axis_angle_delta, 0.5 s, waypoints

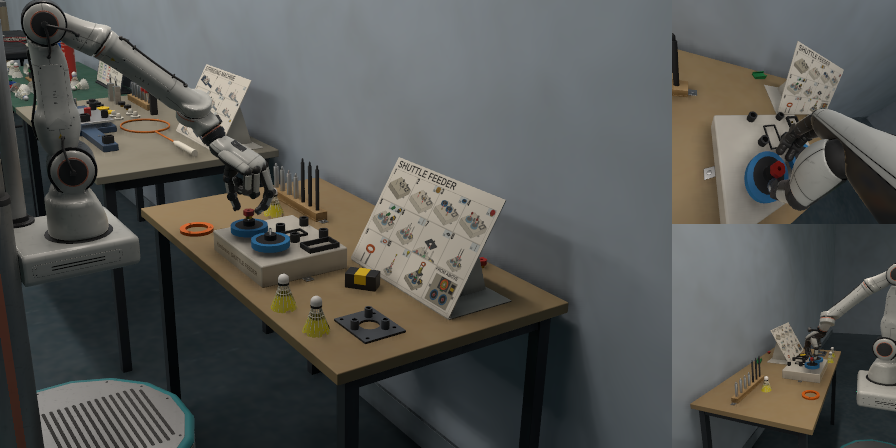R 474 -149 146, -1 0 -100, 68 -73 0, 44, tips 21 34 177, 34 99 178, 9 99 178, -14 57 94, -30 55 85. Base. Camera -449 -2086 875, 49 80 -35, 85 -53 0

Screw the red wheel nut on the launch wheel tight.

position: 0.0 0.1 -1.4; rotation: -0.85 -0.52 -0.08 0.1; gripper: 2.0; thumb: 0.0 1.0 -0.1; index: 0.0 -0.9 -0.1; middle: 0.0 -1.0 -0.1; ring: 0.0 0.0 -0.1; little: 0.0 0.0 0.0
base: 0.0 0.0 0.0
